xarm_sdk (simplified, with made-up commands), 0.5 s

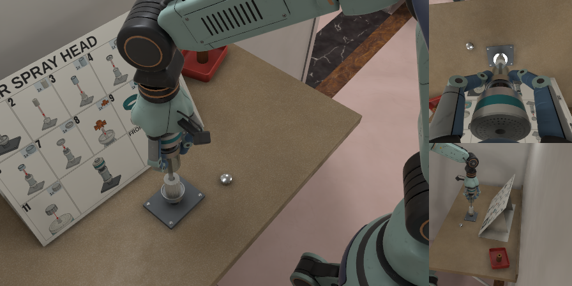R 396 107 174, 0 0 -100, 73 68 0, 33, tips 0 -24 146, 22 12 146, -21 12 146. Base. Camera 105 475 790, 29 -54 -79, -88 -48 0
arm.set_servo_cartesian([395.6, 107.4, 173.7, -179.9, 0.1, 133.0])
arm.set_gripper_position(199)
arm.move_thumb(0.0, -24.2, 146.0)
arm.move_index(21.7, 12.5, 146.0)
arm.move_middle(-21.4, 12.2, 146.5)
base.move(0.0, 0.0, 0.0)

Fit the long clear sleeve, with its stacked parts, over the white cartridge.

arm.set_servo_cartesian([395.7, 107.8, 150.1, -179.7, 1.1, 133.0])
arm.set_gripper_position(110)
arm.move_thumb(0.0, -5.8, 137.3)
arm.move_index(-1.0, 0.3, 133.3)
arm.move_middle(3.7, -2.7, 132.5)
base.move(0.2, 0.0, 0.0)
